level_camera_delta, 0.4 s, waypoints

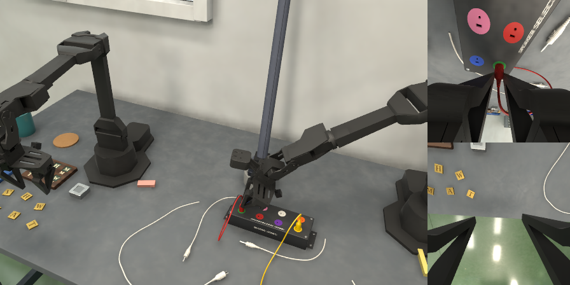R -415 571 609, 4 100 5, 96 -2 -29, 66. L 82 696 688, -50 86 11, -20 1 -98, 12. Camera 1619, 0 58 81, 100 0 0

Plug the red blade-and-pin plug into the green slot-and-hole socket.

R500500500 L500500500500500500520
